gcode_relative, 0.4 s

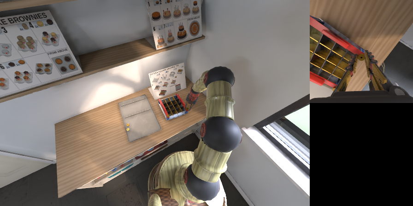R 610 -195 914, 0 0 -100, -59 -81 0, 23. Base. Camera 51 182 1866, 56 -5 -83, -9 -100 0

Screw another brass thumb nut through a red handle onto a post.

G91 G1 X0.2 Y0.3 Z-3.6 A0.0 B0.0 C0.0 S14.8
